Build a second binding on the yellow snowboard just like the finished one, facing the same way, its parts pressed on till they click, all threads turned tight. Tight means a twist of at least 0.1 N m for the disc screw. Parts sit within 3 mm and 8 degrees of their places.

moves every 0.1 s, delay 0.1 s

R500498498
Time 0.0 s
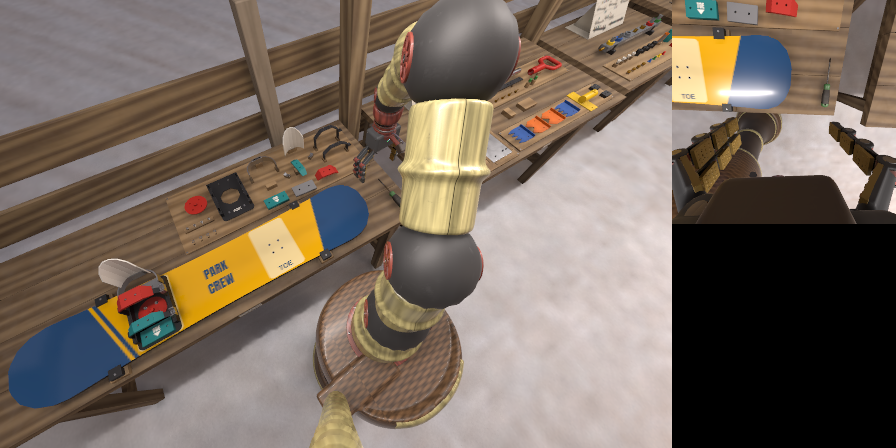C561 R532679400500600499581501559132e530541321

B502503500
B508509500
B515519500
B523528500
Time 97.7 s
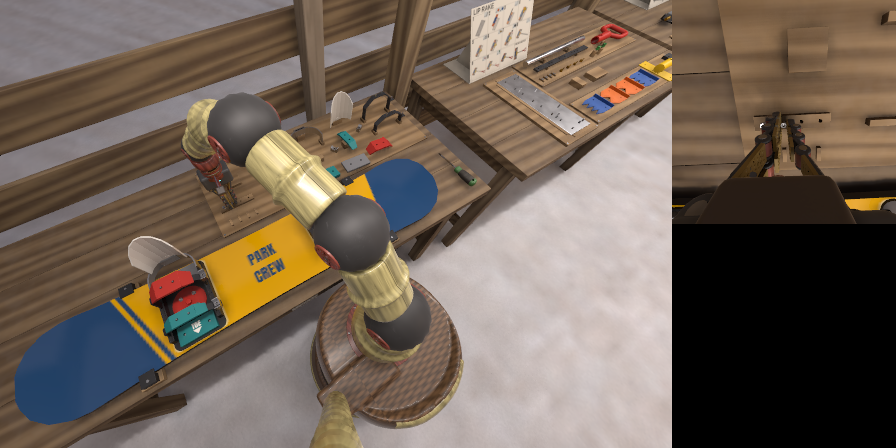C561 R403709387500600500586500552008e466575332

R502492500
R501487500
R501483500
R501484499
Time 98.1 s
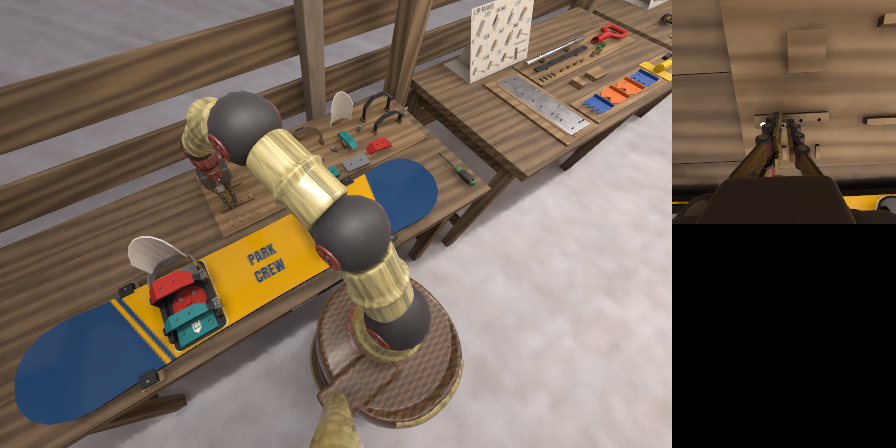C561 R403707387500600500586500552007e467573331

R501490499
R502496500
hold
R501498500
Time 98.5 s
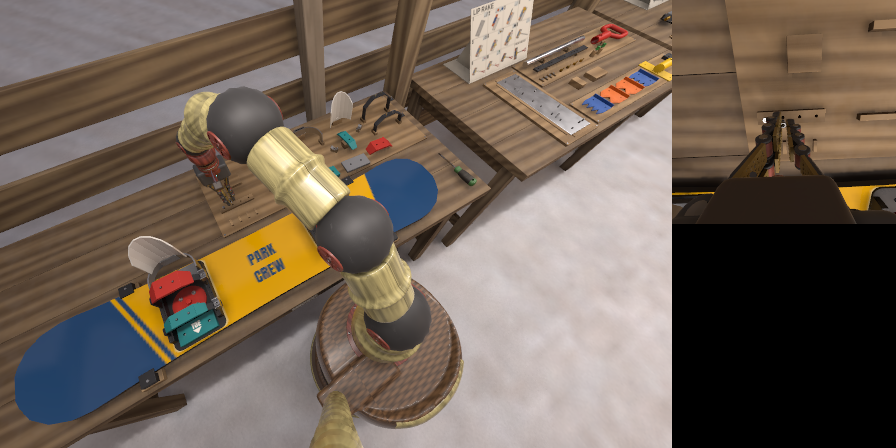C561 R403703387500600500586500552007e467571330

R502497499
R507490498500501500500
R514484497500504500500
R529484494500509500500
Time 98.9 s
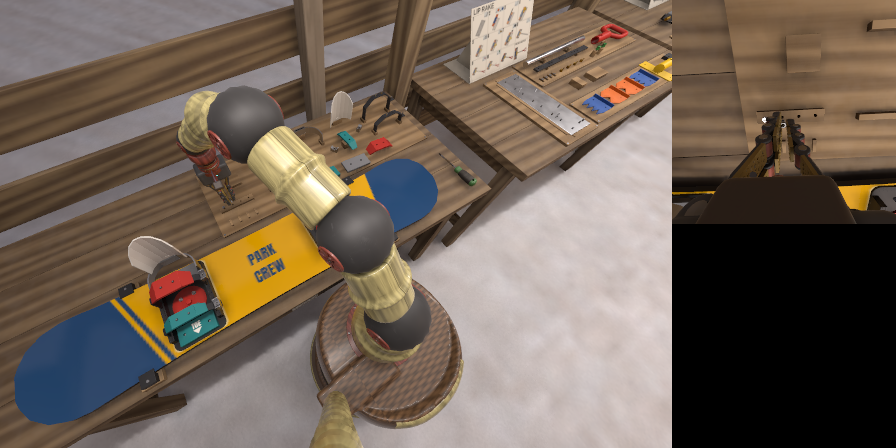C561 R404702387500600500586500551007e468570330

R543490491500513500500
R550493490499515500500
R551493490499516500500
R551493489499516500500
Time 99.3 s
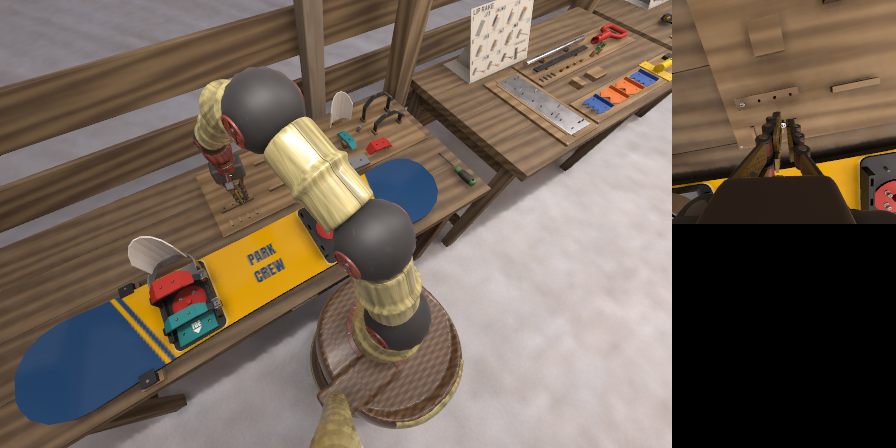C561 R417698384499600501592500538007e478561326

R551493489500516499500
R552493489500516499500
R551493489500516499500
R552493489499516499500
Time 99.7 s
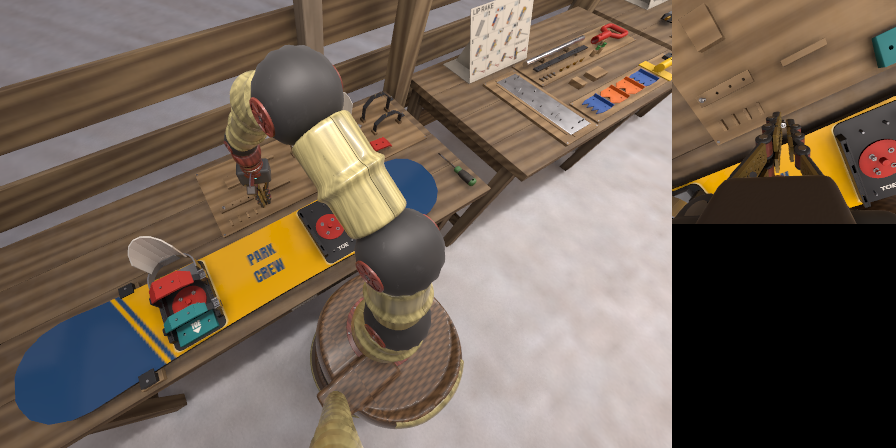C561 R441695379499600501599501512007e491552321

R551492490499516499500
R551493489500516499500
R551493489500516499500
R552493489500515499500
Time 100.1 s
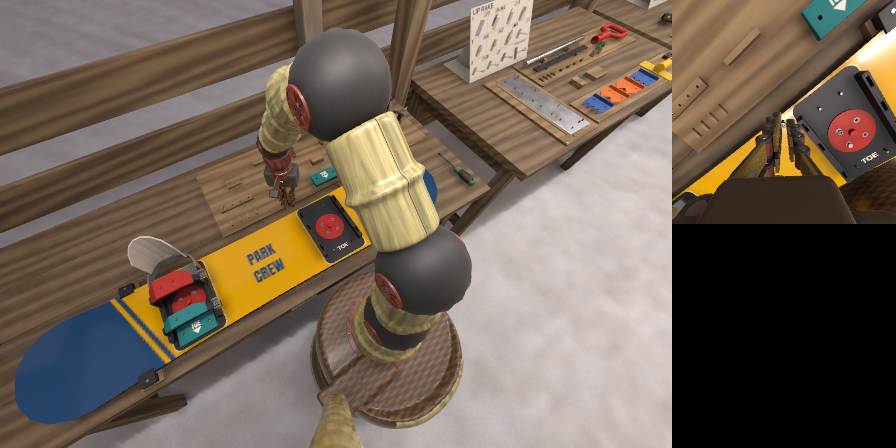C561 R459693375499600500600501491007e502546315

R552493490500515499500
R551494490499516499500
R548495490499515499500
R538504492500512499500
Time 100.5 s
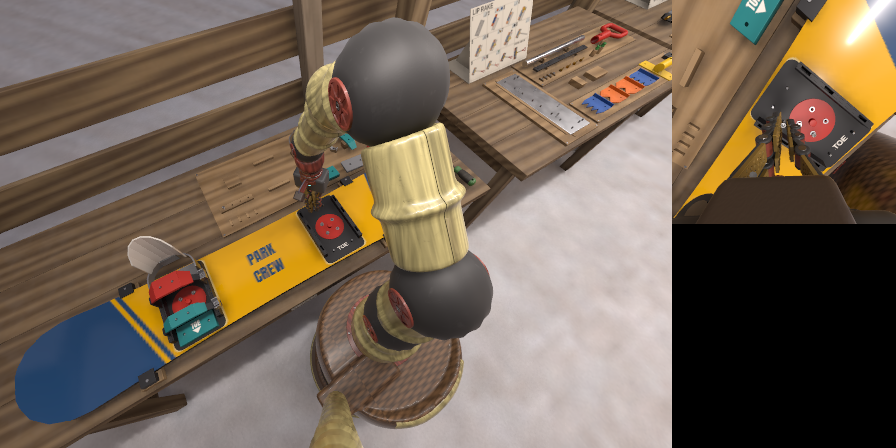C561 R484690371499600500594501465007e513541309

R527513495500509499500
R515521498
R505522499
R501513499
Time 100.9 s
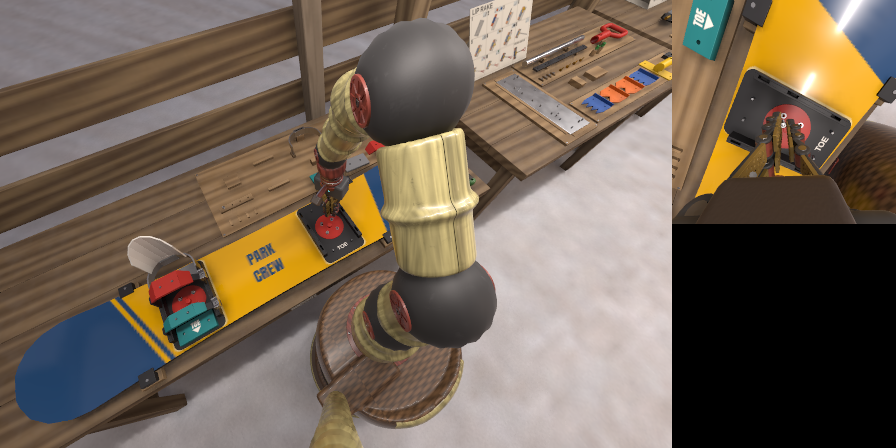C561 R495695368499600500588500453007e516542310

R500503499501500500500
hold
hold
R500500500
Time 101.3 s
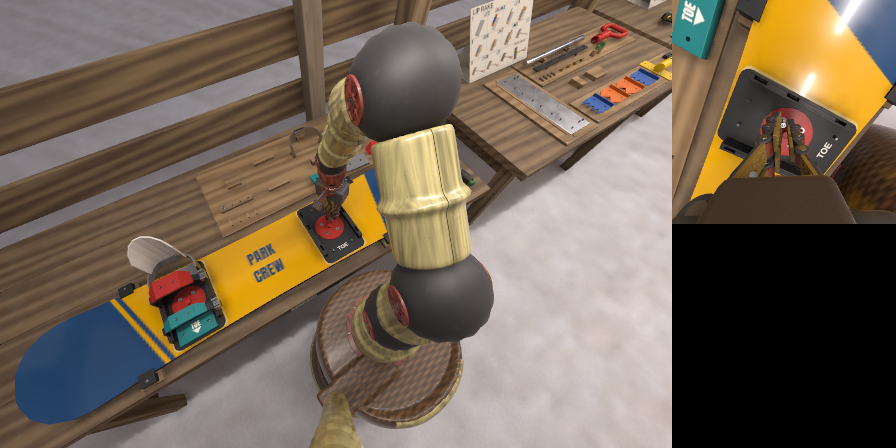C561 R496699368500600500588500453007e516543312

R500502501
R500503500
R500503500
R500502499
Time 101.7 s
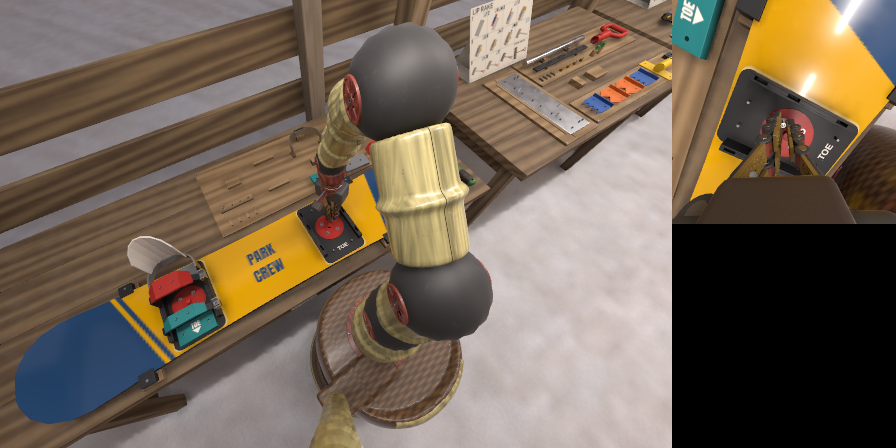C561 R496700368500600500588500453007e515544313

R500501499
hold
hold
hold
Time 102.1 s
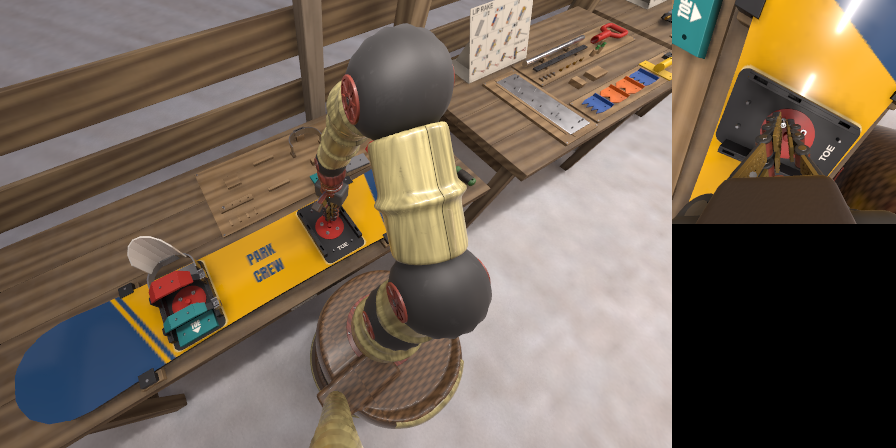C561 R495701368500600500588500453007e515544314

R500501500
R500503500
R500504500
R501503500
R501502499
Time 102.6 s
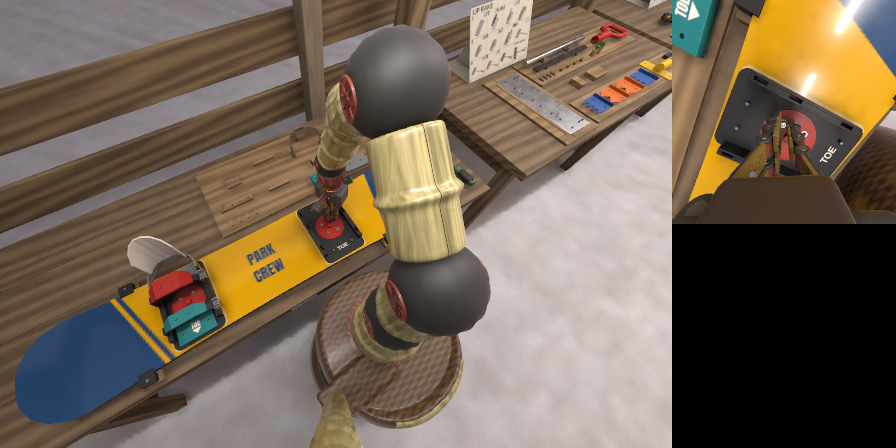C561 R495703369500600500588500453007e515545315

hold
hold
R501499499
R501498499
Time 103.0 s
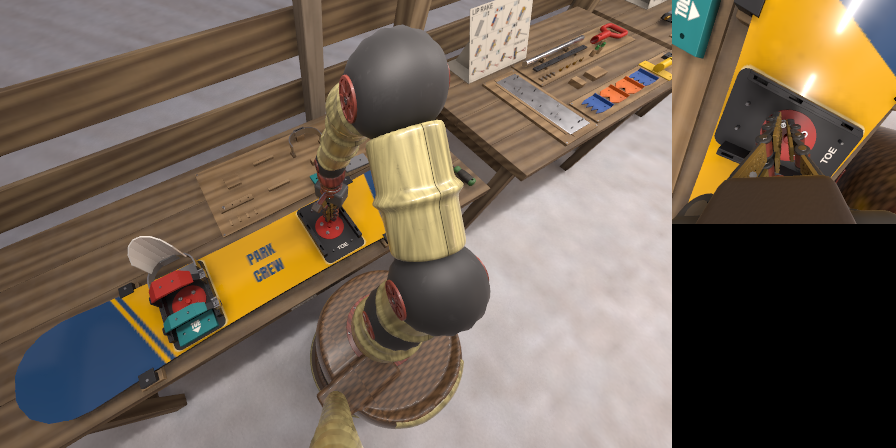C561 R495703369500600501588500453007e514545316

R501497499
hold
R501500499
R500502499
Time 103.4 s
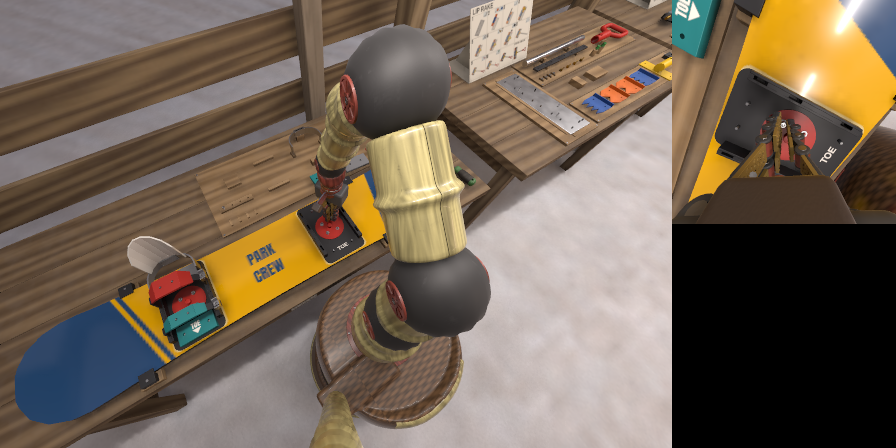C561 R495702368500600500588500453007e515545315

R500502500
hold
hold
R500499500
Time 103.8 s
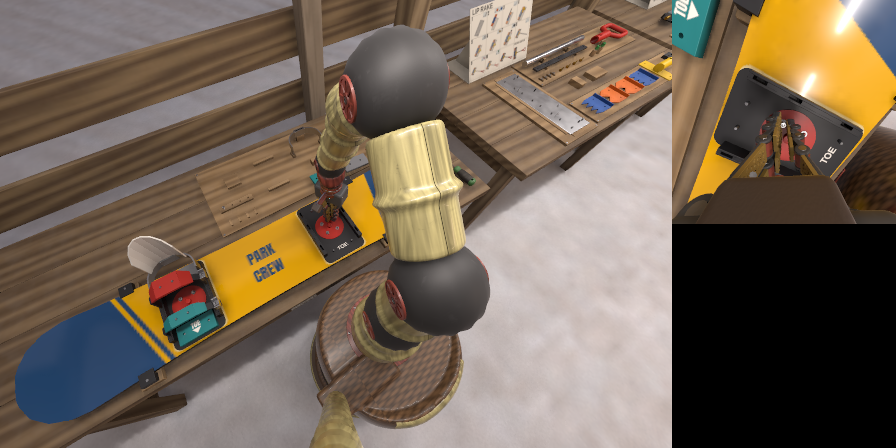C561 R495703369500600500588500453007e514545316

R500497500
hold
hold
R501500500
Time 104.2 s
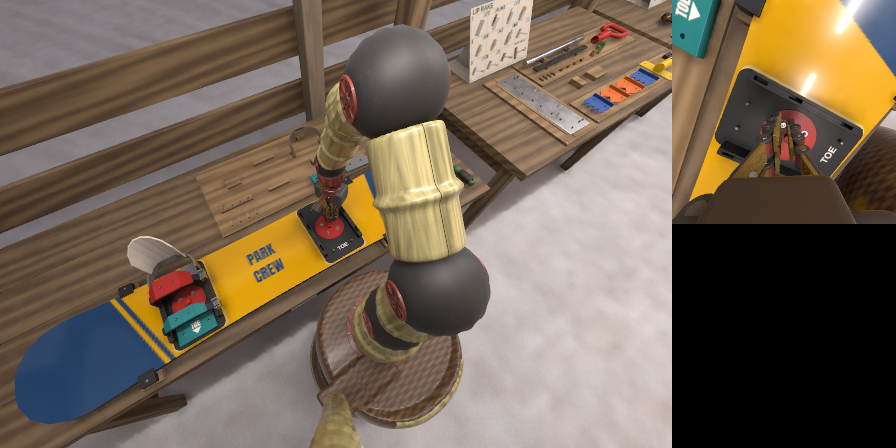C561 R495703369500600500588500453007e515545315

R500502500
R500502500
hold
hold
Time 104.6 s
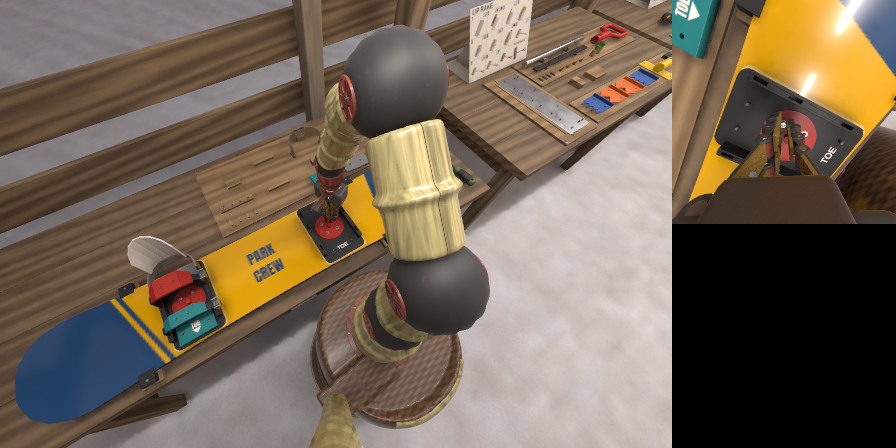C561 R495703369500600500588500453007e514545316

R500499500
R500497499
R501497498
R502497497
R502500498
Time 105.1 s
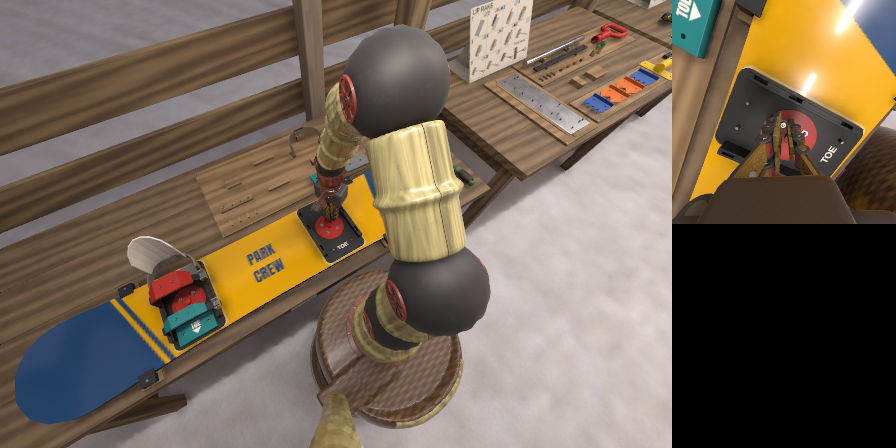C561 R495703369500600500588500453007e515545315

R501503499
hold
hold
hold
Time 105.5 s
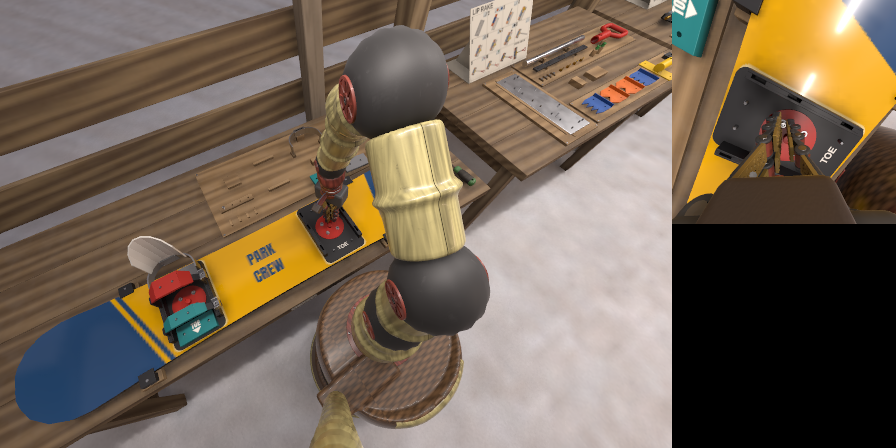C561 R495703368500600500588500453007e515546316

R501499499500500500510
R501499499500500500506
hold
hold
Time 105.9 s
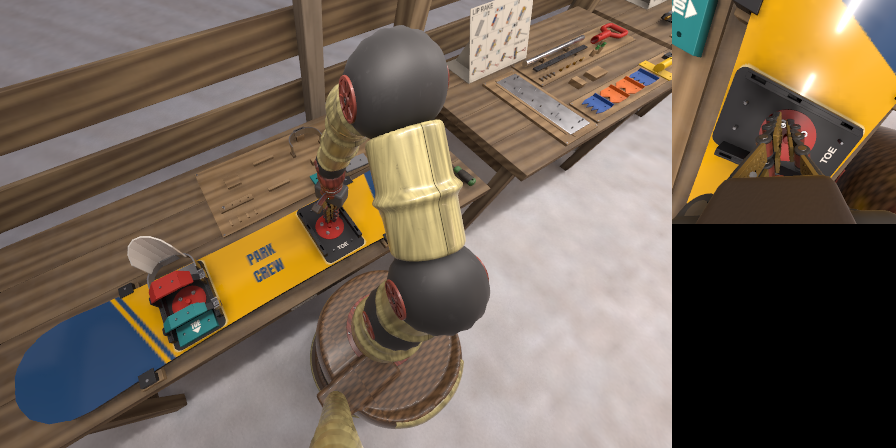C561 R495703368500600500588500453007e515546316

hold
hold
hold
hold
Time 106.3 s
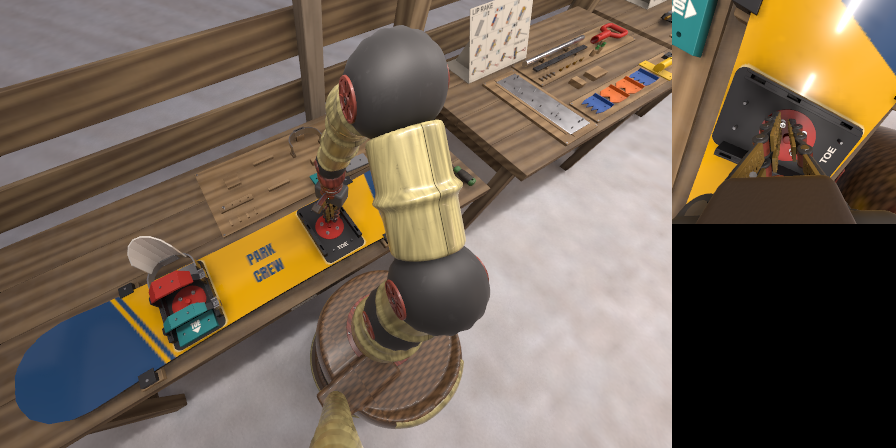C561 R495703368500600500588500453012e514546316

hold
hold
R501488500
R498477500500499500509
R483468503501495500500
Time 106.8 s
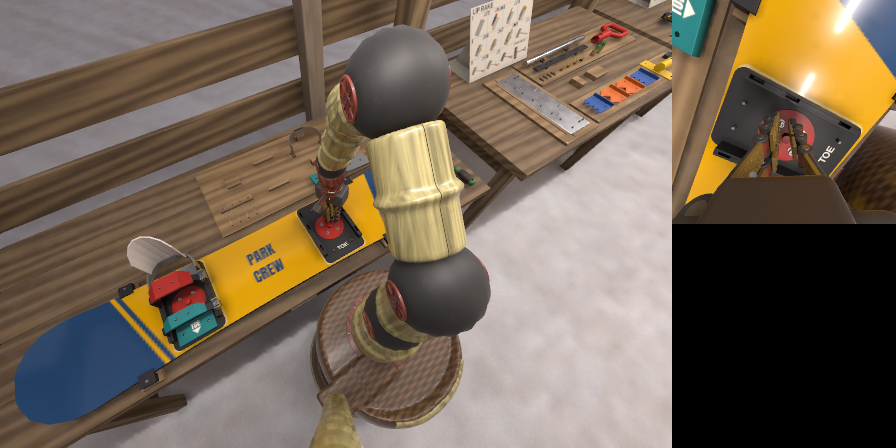C561 R496703368500600499588499453014e515545315

R469473503500491500500
R457488505500487500500
R449499509500485500500
R448504508499485500500
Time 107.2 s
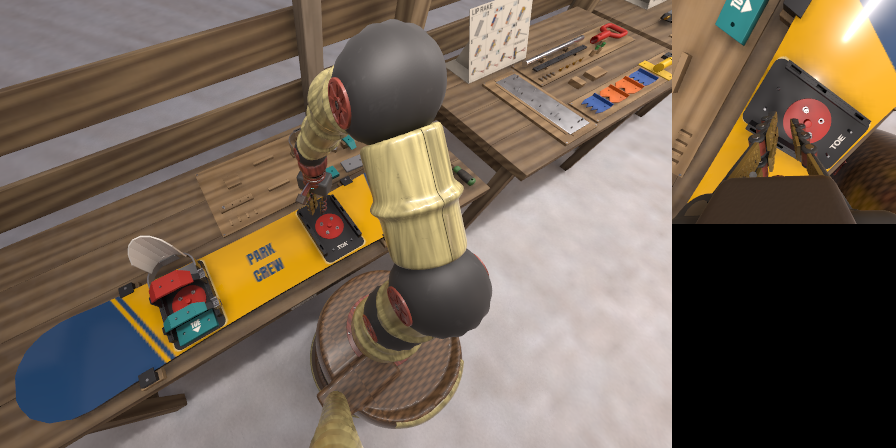C561 R483693371500600501593500464021e511542311

R448503508499485501500
R449503507500484501500
R449503506500484501500
R448503506500484501500
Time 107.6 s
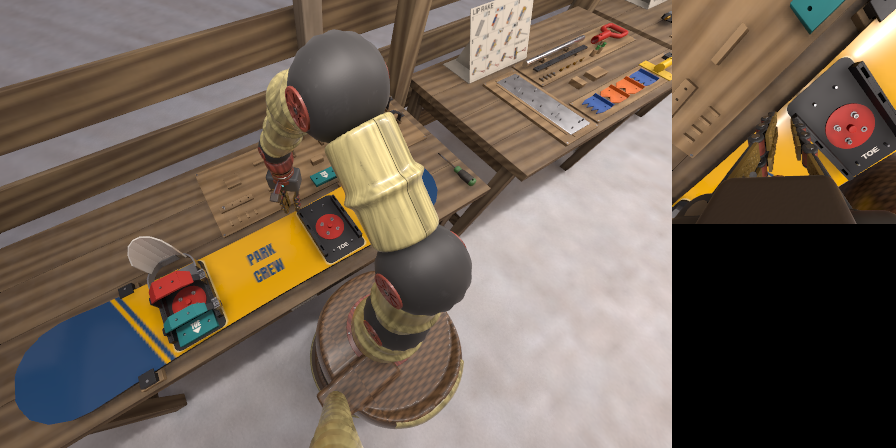C561 R459695374501600500599499489022e500547316

R448503508500484502500
R449503508500484502500
R449503508500485501500
R449503508500485501500
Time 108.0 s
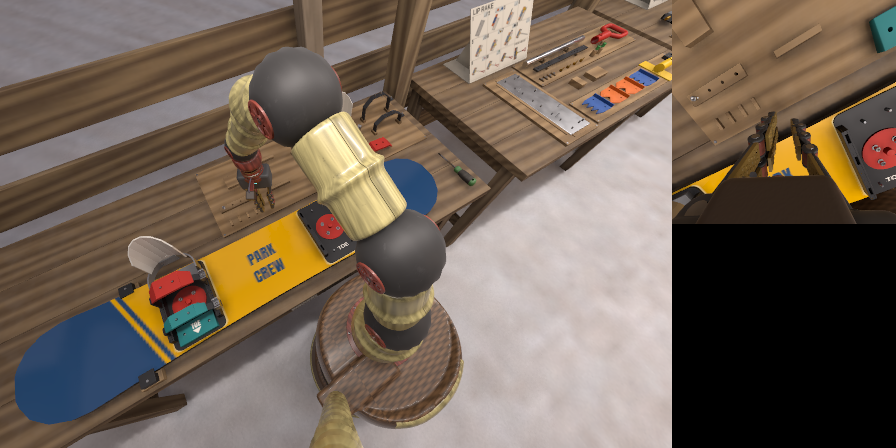C561 R439697377501600500600499509022e488553321

R449503508500484501500
R450503508500484501500
R450502507501485501500
R451502507501485502500
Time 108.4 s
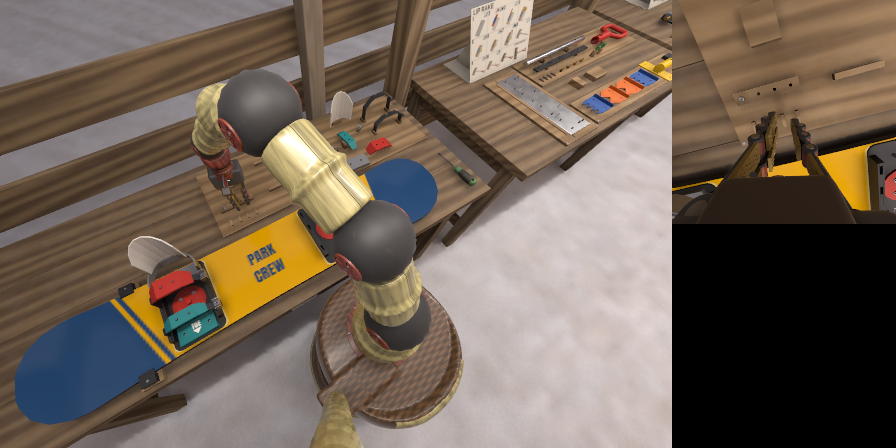C561 R414699381501600500594499535022e476562325

R454503507500486502500
R467508506500490501500
R481513503500494501500
R493509501
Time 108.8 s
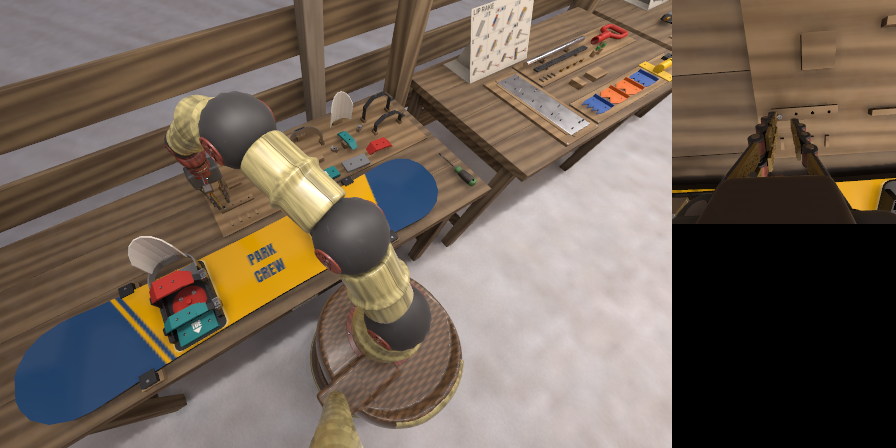C561 R397702383501600500586499551022e465572328

hold
hold
hold
R502505499
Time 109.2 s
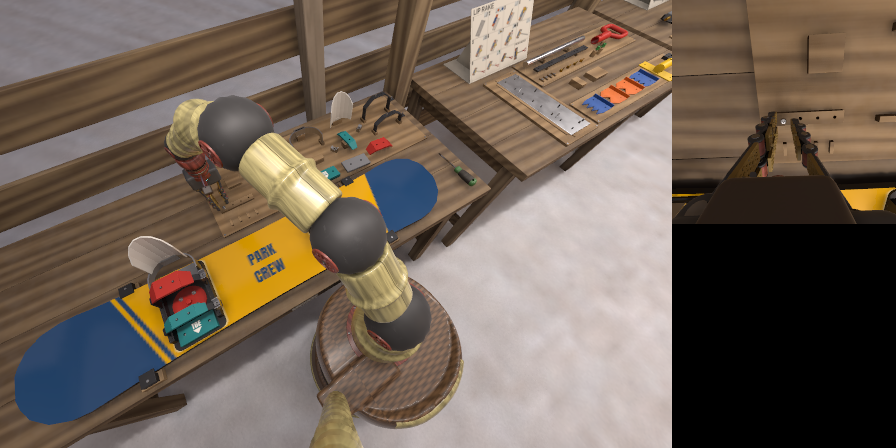C561 R396704383500600500585500552022e463574329

R502510499
R503511499
R502507499
R502504499
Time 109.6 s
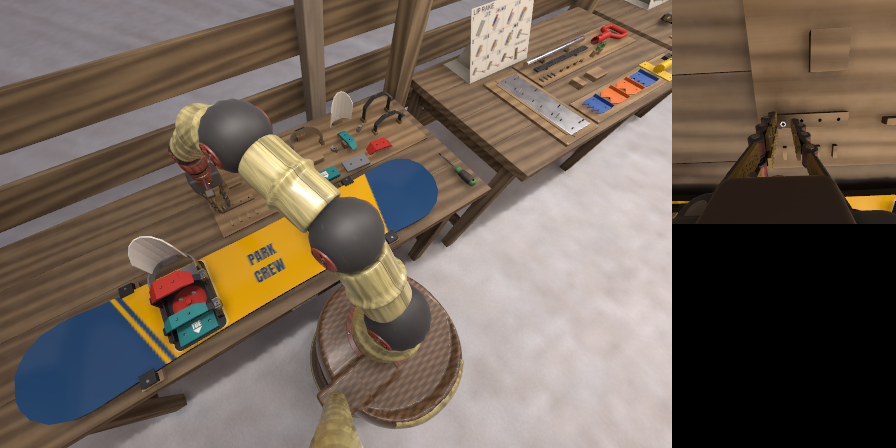C561 R396708383500600500586500552022e463576329

hold
R501498500
R501497500500499500478
hold
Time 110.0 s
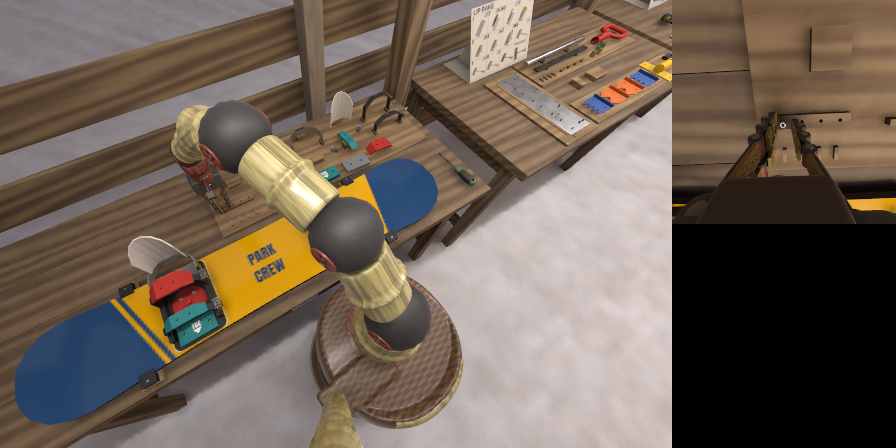C561 R396709383500600500586500552022e462576330

hold
hold
hold
hold
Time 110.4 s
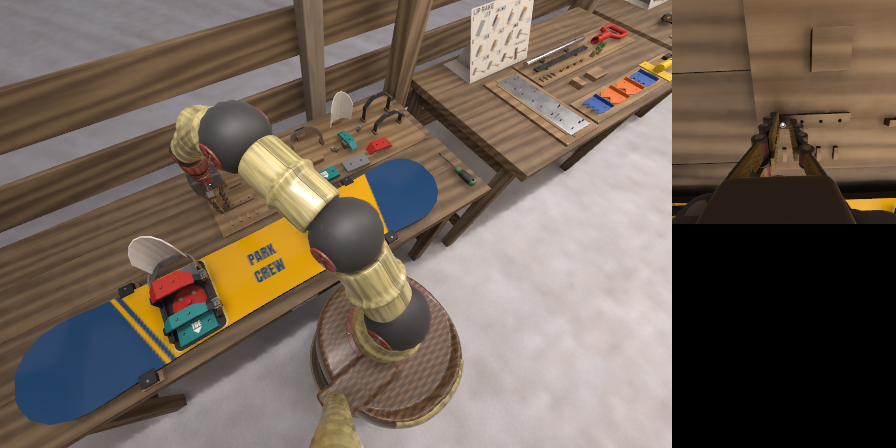C561 R396709383500600500585500553015e462576330

hold
hold
hold
hold
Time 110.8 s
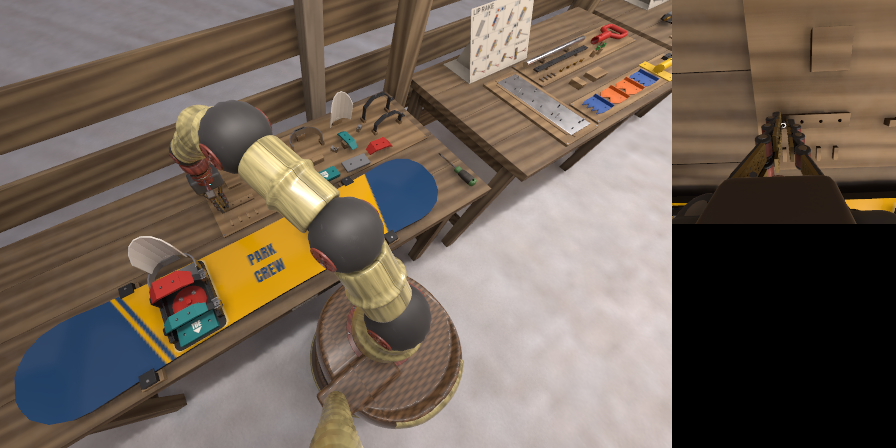C561 R396709383500600500585500553008e462576330

hold
R501492500
R501486500
R501483500
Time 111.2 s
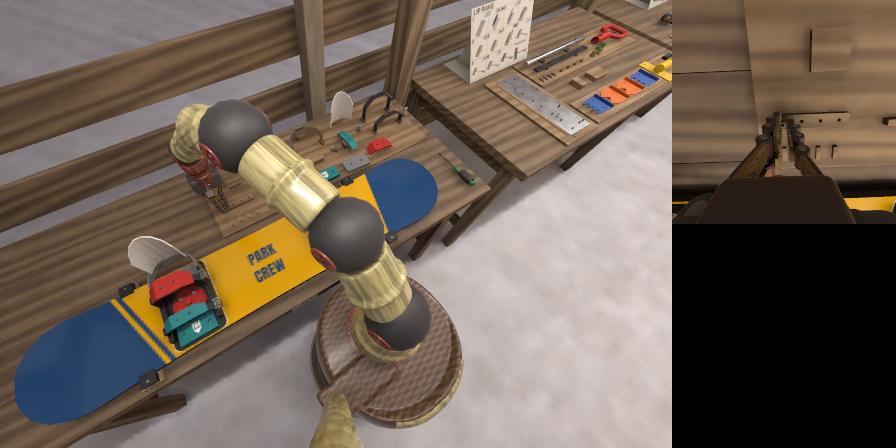C561 R396707383500600500585500553007e463576329

R502485499
R502490499
hold
hold
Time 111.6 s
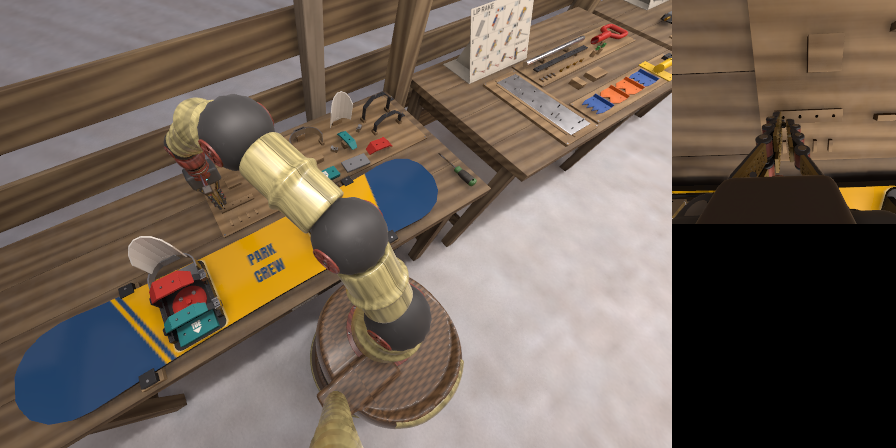C561 R396703383500600500585500553007e464573328

R507491499500499500500
R515483497500497500500
R530483493500492500500
R543490490500488500500
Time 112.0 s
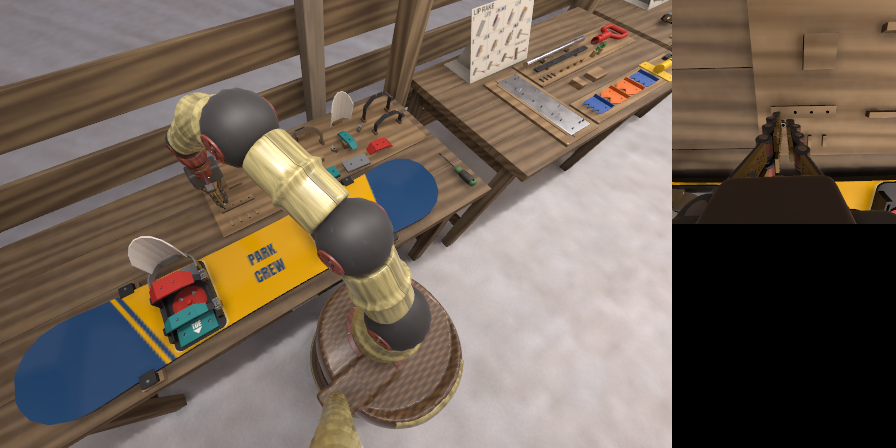C561 R400699382500600500583500556007e467570327

R550493489500486500500
R551493489500486499500
R551494488500486499500
R551494488500485499500
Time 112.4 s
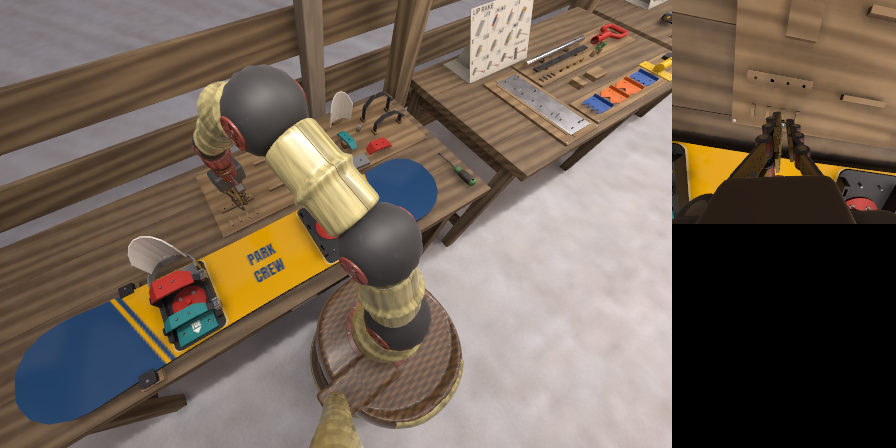C561 R418697378499600500572500570007e478559323

R552494488500485499500
R552493489500486499500
R552493489500486499500
R551493489500486499500
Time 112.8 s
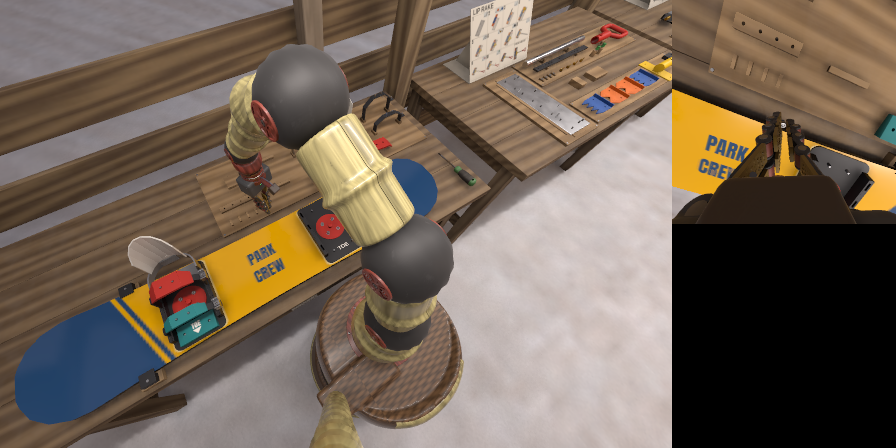C561 R442694373499600501553500585007e490551318

R552494488499486499500
R552493489500485499500
R552493489500485499500
R551494488500486499500
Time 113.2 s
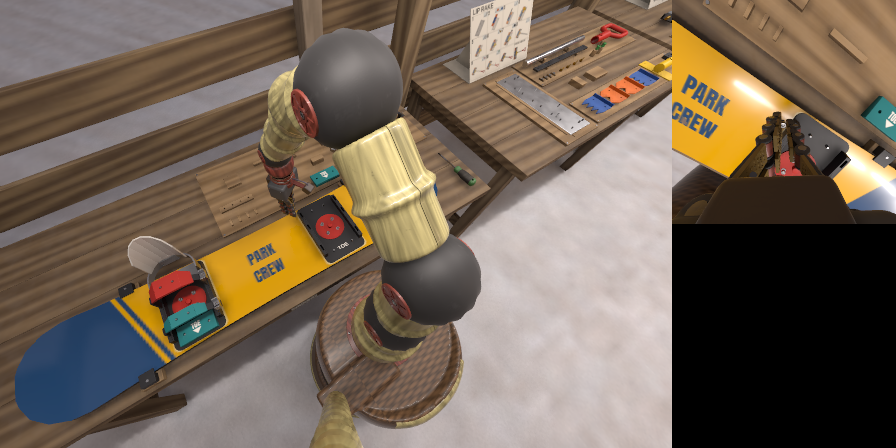C561 R464692368499600500533500594007e503544312

R551494489500486498500
R551493489500486498500
R551494489500486499500
R549496489500486499500
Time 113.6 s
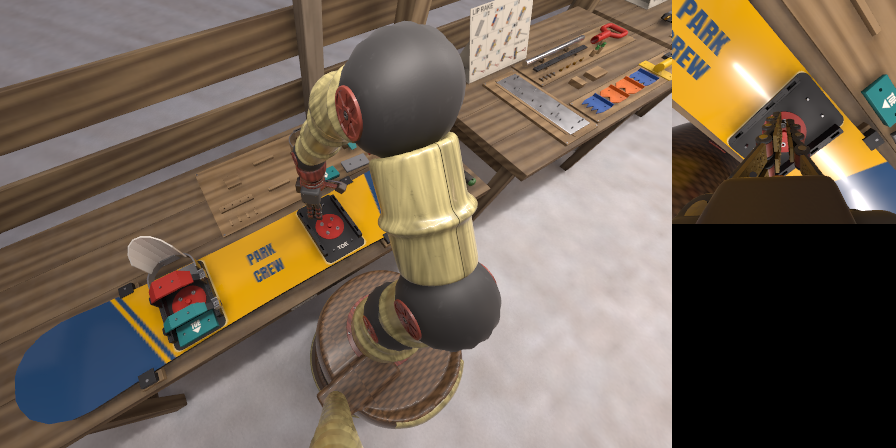C561 R485690363499600500512500599007e514540305

R540504491500489499500
R528513494500492498500
R514521498
R504523500500499499500
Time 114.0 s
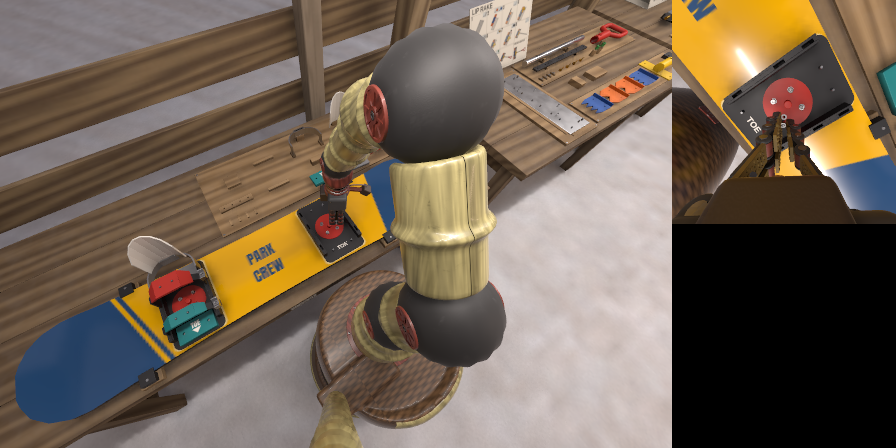C561 R500694360499600500497500600007e519539302

R501514500
R501503499
hold
hold
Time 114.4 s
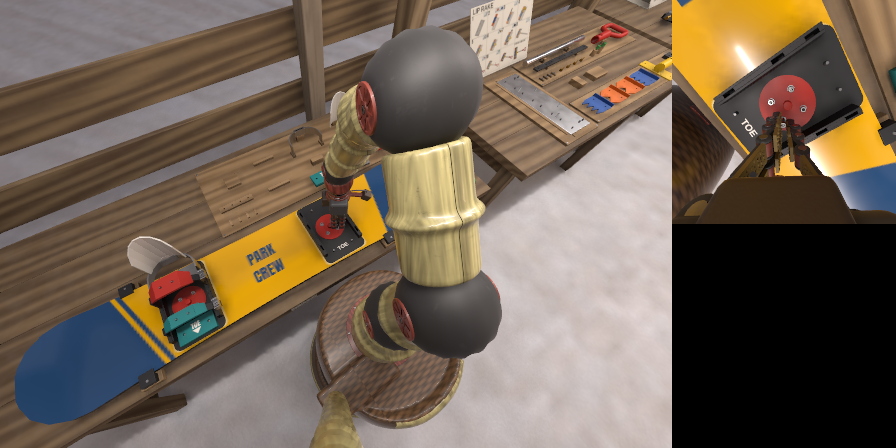C561 R500699360500600500497500600007e518541306

R500501499
R499503500
R500504500
R501503500
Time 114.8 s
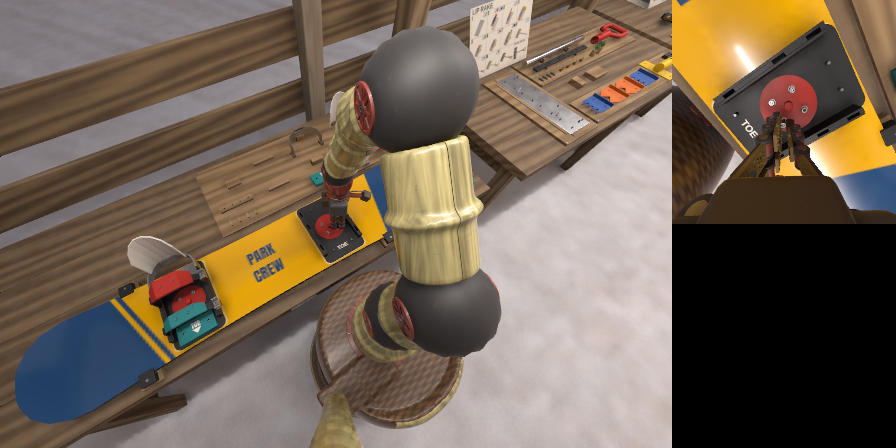C561 R500700360500600500497500600007e518542307

hold
hold
R500499500
hold
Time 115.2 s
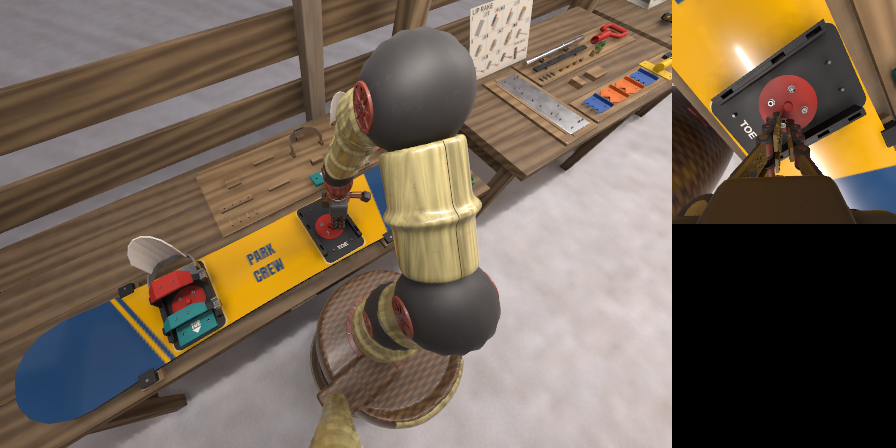C561 R500701360500600500497500600007e518542308

R500501501
hold
R501502500
hold
